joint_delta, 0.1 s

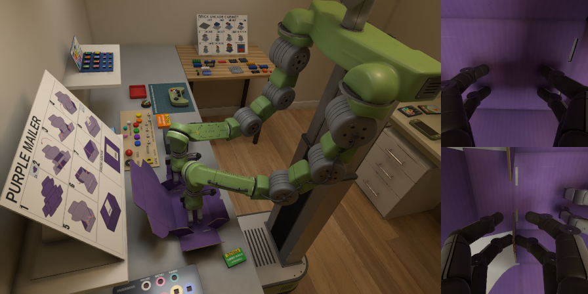R joints -15 -1 40 63 133 129 55, 499 -86 854, 0 -1 -100, -6 100 -1, 29, tips 19 -22 146, 18 23 147, -18 6 143, -18 -8 144. L joints -20 1 22 75 140 120 71, 467 58 797, 2 -1 -100, -4 100 -1, 70, tips 19 43 145, 18 -43 146, -18 -44 146, -18 44 145. Torso joints 763. Base. Camera 607 677 1767, -25 -69 -68, -96 24 11

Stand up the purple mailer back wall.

R495468499525505495509501t500500500i500500500m500490495r500513493 L499508481483509474517503t500500500i500497502m500498500r500499502 T499 B500500500
